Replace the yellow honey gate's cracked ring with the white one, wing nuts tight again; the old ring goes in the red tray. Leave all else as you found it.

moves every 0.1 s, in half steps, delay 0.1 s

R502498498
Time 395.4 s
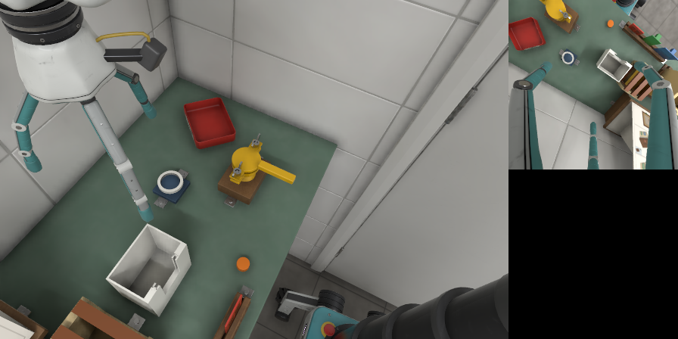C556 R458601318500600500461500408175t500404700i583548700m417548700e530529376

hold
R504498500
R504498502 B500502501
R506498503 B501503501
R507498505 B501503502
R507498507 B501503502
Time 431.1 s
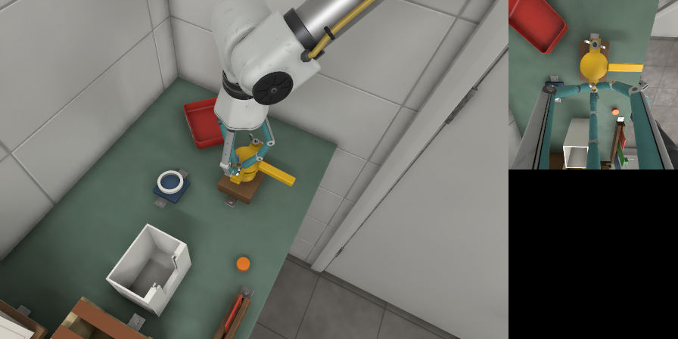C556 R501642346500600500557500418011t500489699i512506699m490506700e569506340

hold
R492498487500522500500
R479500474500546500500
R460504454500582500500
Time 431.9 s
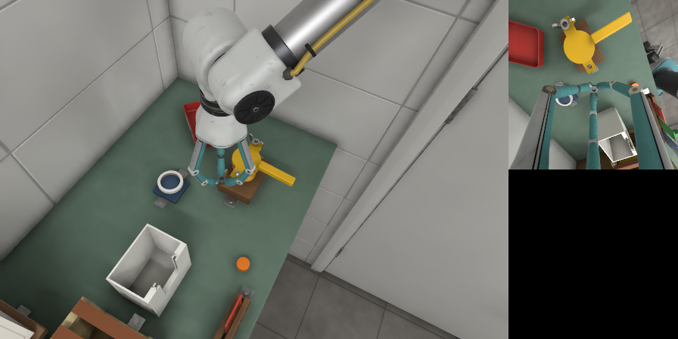C556 R492643337500600500498500400011t500489699i511507699m490506700e565511341

R449548443500642500500t500507498i488495496m513494495
R465568458500642500500
R478580470500640500500
R490582483500630500500t500506498i488496496
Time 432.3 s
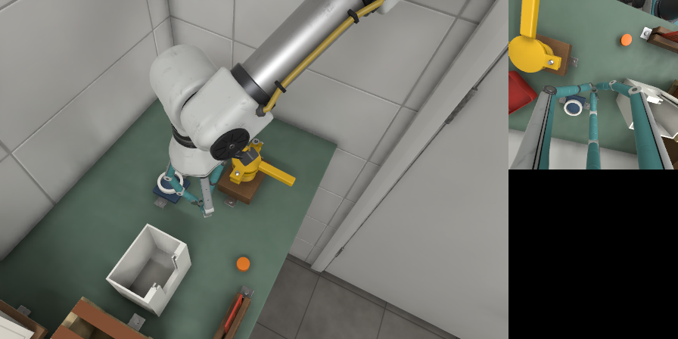C556 R485649330500600500436500423011t500490699i511507699m490506700e556519343

R497576490500616502500
R500564496500590502500
R502554498500564502500
R502540498500538500500t500504499i490496496m511495496
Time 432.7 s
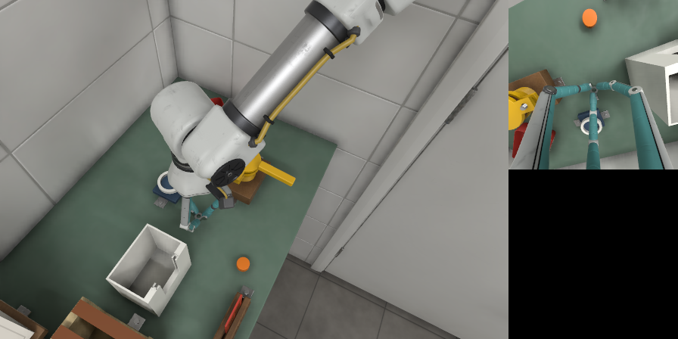C556 R483663328500600499401500483011t500490699i511507699m490506700e549526343

R502530498t500503499i492497497m510496497
hold
R504508498
Rm511495496
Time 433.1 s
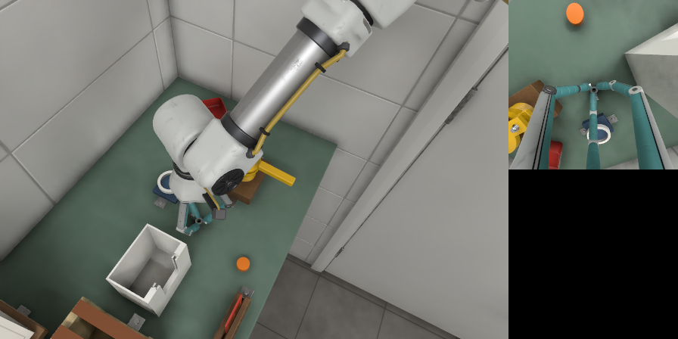C556 R483668328500600499400500495011t500489699i511507699m489506700e547530342

hold
hold
hold
Rt500503499i493498498m508497497
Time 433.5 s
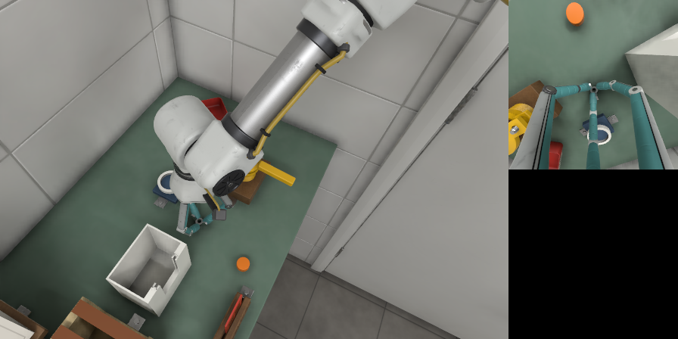C556 R483669328500600499400500495011t500489699i511507699m489506700e546530342

Rt500501500i498499500m503499500
Rt500499500i501500500m499500500
Ri501501500m499501500
R502498498t500498500i501501500m498501500
Rt500497500i502502500m497502500
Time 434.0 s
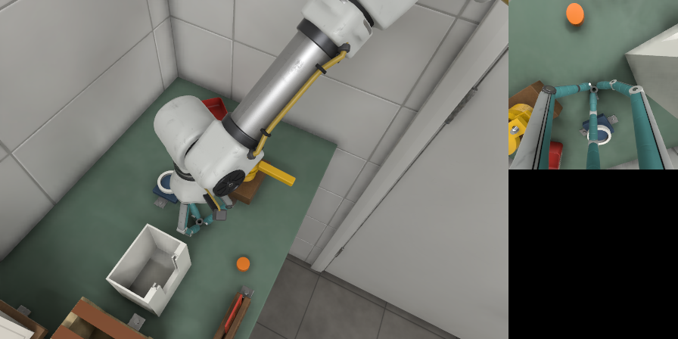C556 R483669328500600499400500495014t500488699i513507700m489507700e546530342

Rt500493500i505503500m494504500
Rt500489500i511506500m488507500
Rt500490500i508504500m488507500
Rm493503500
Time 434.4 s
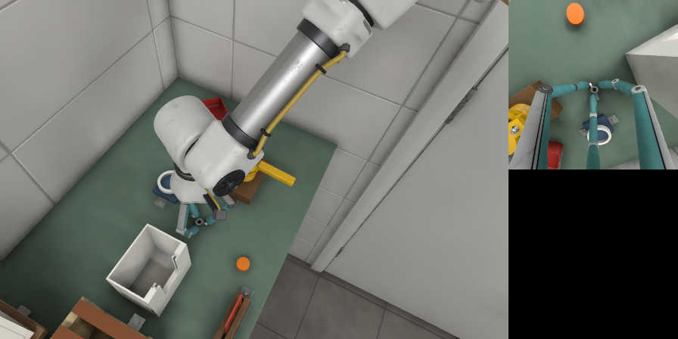C556 R483669328500600499400500495023t500483699i516510700m485509699e547530342

Rm498501500
Ri499500500m501499500
R502494498m502499500
R502478498
R502454498
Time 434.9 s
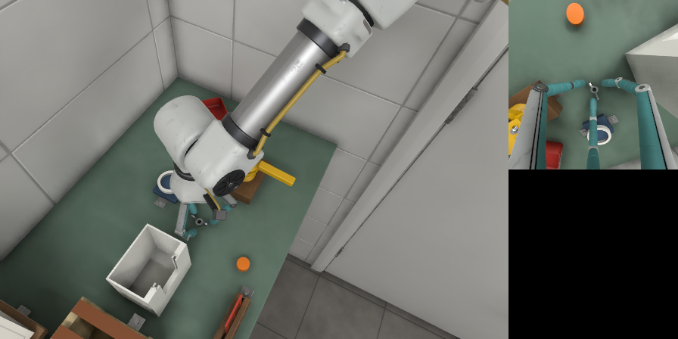C556 R483668328500600499400500495039t500475699i522513700m477513699e547530342

R504416502
R511386507
R526374519502500502500
R542380535502500504500e588422496
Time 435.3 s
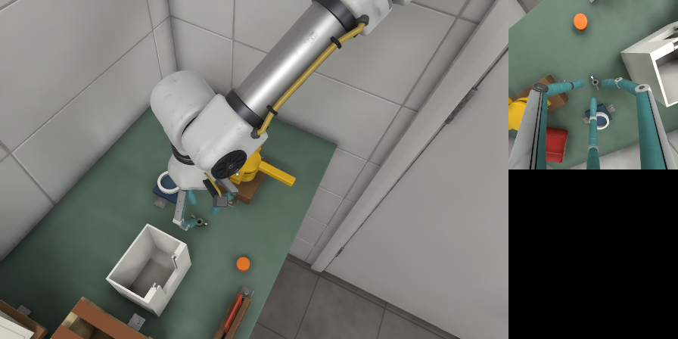C556 R484656329500600500400500495038t500475699i522513700m478513699e551524343

R565412553503500506500
R576448566503500508500
R578480567505500507500
R569502560
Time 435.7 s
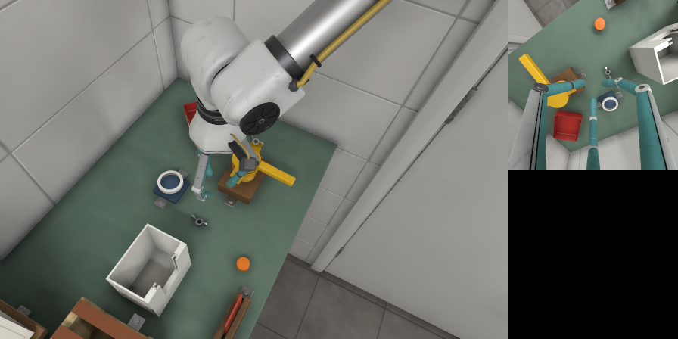C556 R493643338496600502400496495038t500475699i522513700m478513699e565512341

R551520542505500506500
R531532527505500506500
R518536512503500506500
R506532503
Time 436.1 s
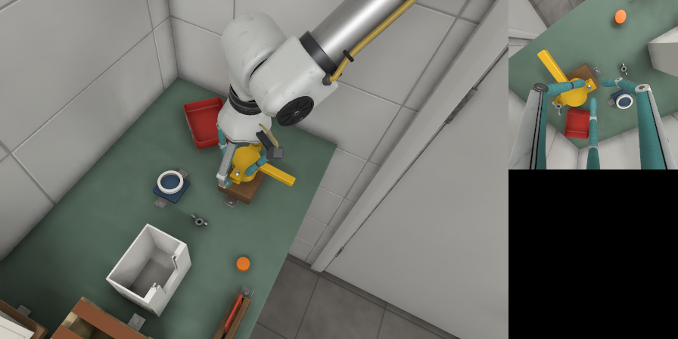C556 R500646345493600504400493495038t500475699i522513700m478513699e570507340

R504522498
hold
R502502498
hold
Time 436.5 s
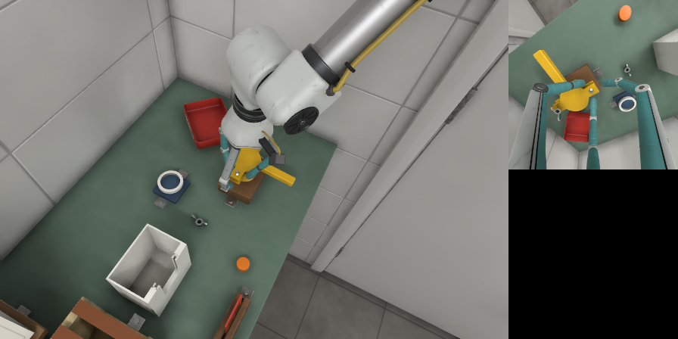C556 R501650345492600504400492495038t500475699i522513700m478513699e569509340

hold
Rt500505500i495497500m505497500
Rt500510500i491494500m509495500
Rt500504499i495496499m505497499
Rt500501500i499499500m501500500
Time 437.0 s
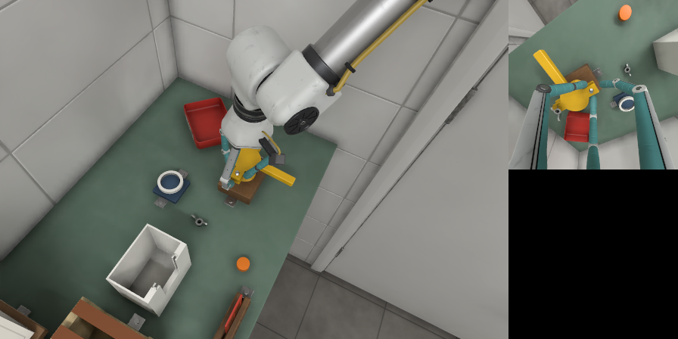C556 R501650345492600504400492495025t500481700i516509700m483510700e569509340

Rt500501500i499500500m501499500
Rt500508499i491495498m509495498
Rt500514496i483490494m517490494
Rt500517494i480489491m521487491
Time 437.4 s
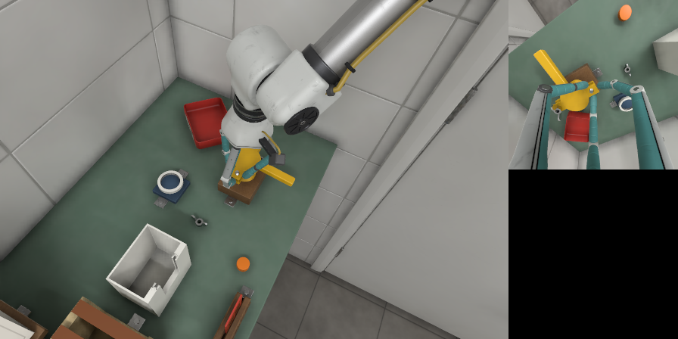C556 R501650345492600504400492495022t500482699i513508699m484510699e569509340

R502494500496500500500i483490492
R502490504486500500500t500512496i488493495m516488493
R503484508476500501500t500509497i492495497m513489495
R503478510470500501500
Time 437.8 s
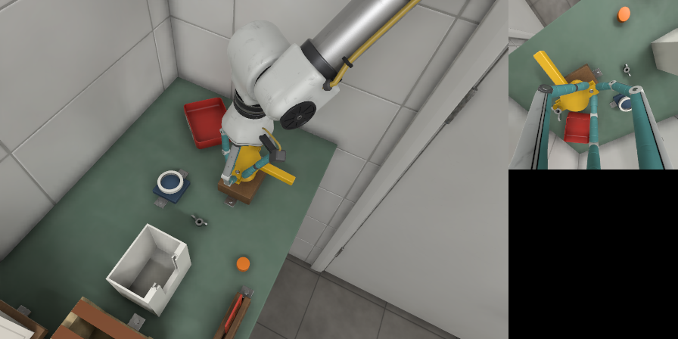C556 R501649345492600500400492495017t500484699i510506698m486510699e569508340

R501478510470498501500t500511497i488493496m514488494
R501480506476498501500t500513496i485492494m516486493
R506486501484490500500t500515495i483490493m518485492
R517492494492476499500
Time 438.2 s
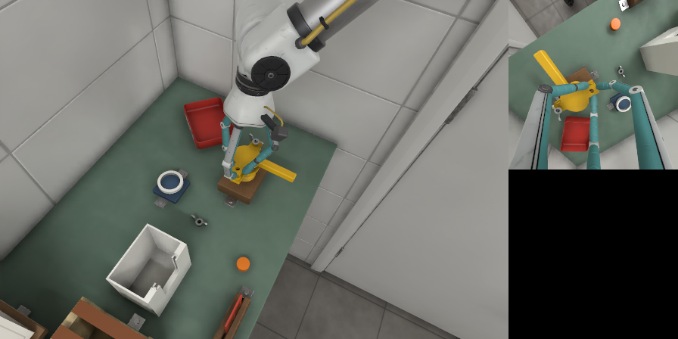C556 R501646346491598485401490496017t500484699i510506698m486510699e570507340

R533496490498454500500i484491493m518485492
R549498486502432500500m518484492e514498496
R565504486508412503500
R578510493515398508500
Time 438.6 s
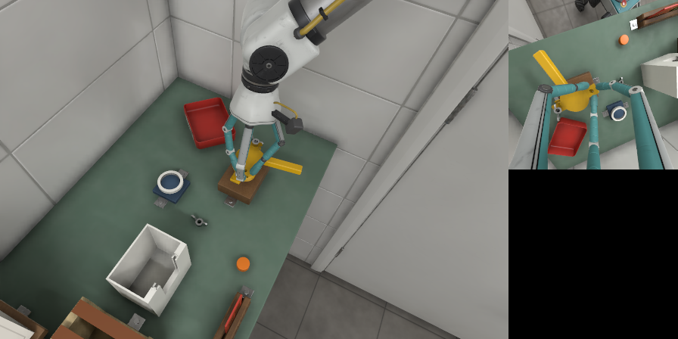C556 R506646344495598482405490471017t500484698i510506698m486510699e571506340

R587516504522388518500
R593518517523380524500
R590520532521376528500m517483491
R582520547521374526500e517474490
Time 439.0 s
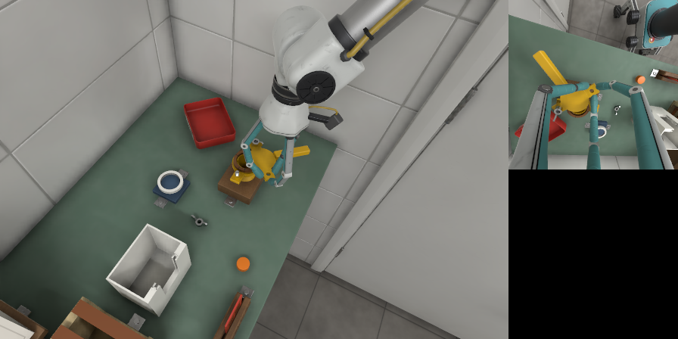C556 R519649345495599489439488422017t500484698i511507698m486510699e575502338

R569520556521380524500e507488495
R553516560519390522500e504494498
R539514558514406520500
R526510549510426517500m516482492
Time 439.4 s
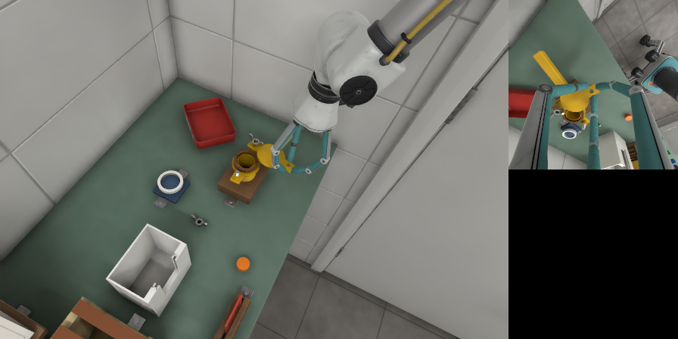C556 R530652354487599493499493400017t500484698i510506698m486510699e578498336

R514506535507446511500
R506502517
R503500506502484502500
hold
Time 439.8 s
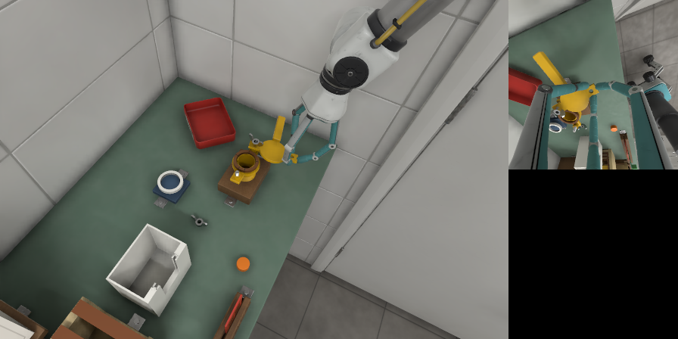C556 R532653360482598492527497404017t500484698i510506698m486509699e578499336

Ri485493494m516482492
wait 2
Rt500510497i490495496m511488495
Rt500502499i498499499m503497499
Rt500499500i501500500m499500500
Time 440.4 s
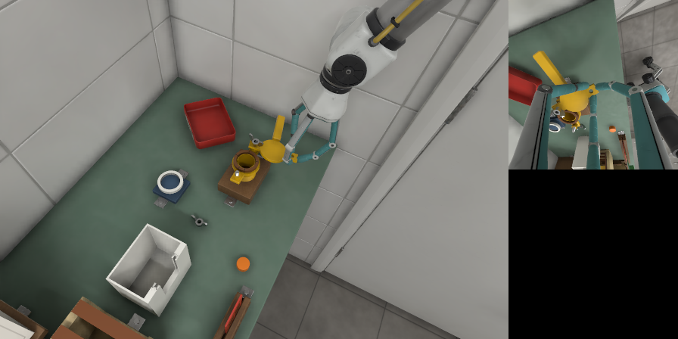C556 R533653360483598492529497404017t500484699i510506698m485509699e579500336

Rt500499500i501501500m499501500
Rt500499500i501501500m499501500
Rt500498500i502501500m498501500
Rt500493500i508505500m494503500
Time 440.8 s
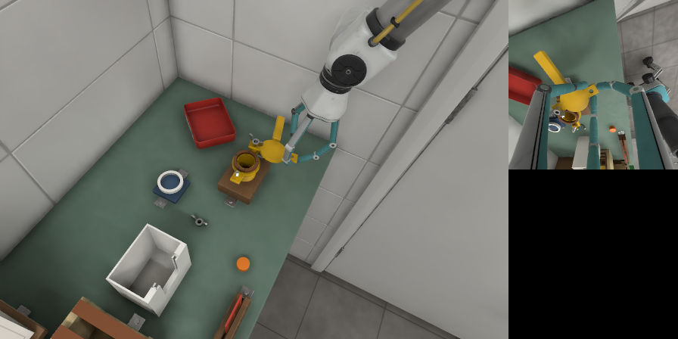C556 R533653360483598492529497404022t500481699i512507698m484511699e578500336

Rt500487500i514508501m489505500
Rt500483500i518510501m486507500
Rt500484501i516509501m486507500
Ri511506500m491505500
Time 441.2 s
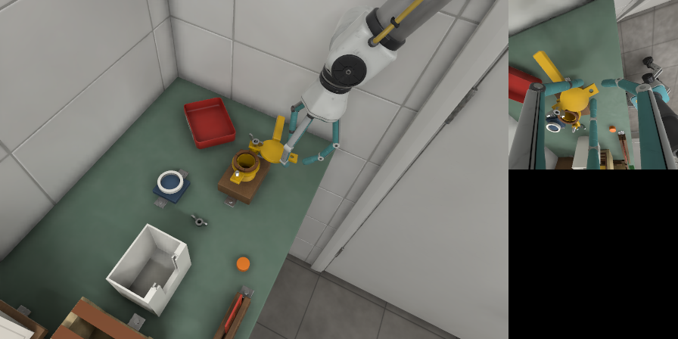C556 R533653360483598492529497404048t500468699i525515699m473516699e578500336

Rt500496500
Ri502501500
hold
R497492494
R497474494502500498500
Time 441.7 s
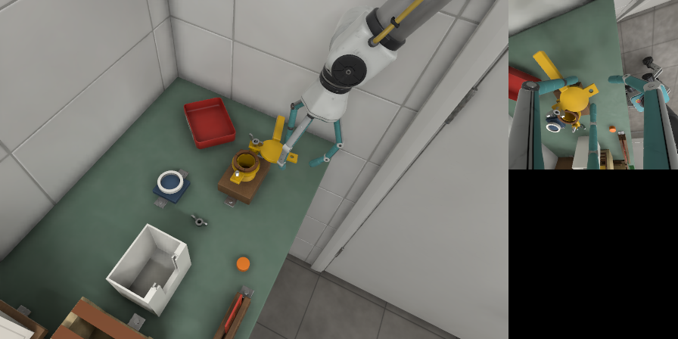C556 R533653360483598492529497404069t500459699i536521699m464520699e578500336

R495452494502502496500
R483430492503506492500
R460422486503510490500
R425436478505514487500
